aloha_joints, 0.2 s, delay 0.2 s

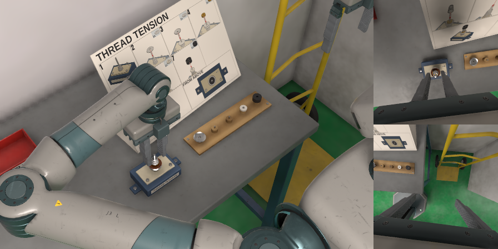R joints 108 70 -82 124 -70 107 -123, 439 -381 240, 0 0 -100, 0 -100 0, 128. L joints 91 43 -86 122 92 -93 83, 503 181 95, 0 0 -100, 6 -100 0, 34. Torso joints 613. Base. Camera -94 526 1097, 49 -37 -79, -59 -81 1
[1.582, 0.746, -1.505, 2.137, 1.613, -1.630, 1.454, 0.27, 1.891, 1.219, -1.424, 2.156, -1.220, 1.875, -2.141, 1.00, 0.613, 0.000, 0.000, 0.000]

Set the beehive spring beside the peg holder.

[1.553, 0.748, -1.519, 2.141, 1.575, -1.613, 1.456, 0.27, 1.892, 1.219, -1.424, 2.157, -1.220, 1.875, -2.141, 1.00, 0.613, 0.000, 0.000, 0.000]
